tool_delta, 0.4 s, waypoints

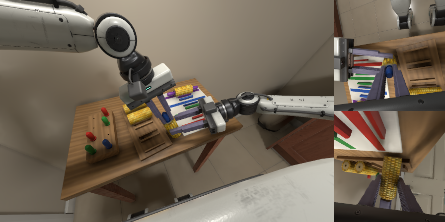R 21 354 242, -93 34 -11, 11 0 -99, 42. L -1 305 239, 34 94 4, -87 33 -36, 17. Base. Head -16 49. Camera 422, 0 75 66, 100 0 0

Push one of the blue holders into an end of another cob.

R499500501500500500498 L499502498500500500483 B500500500
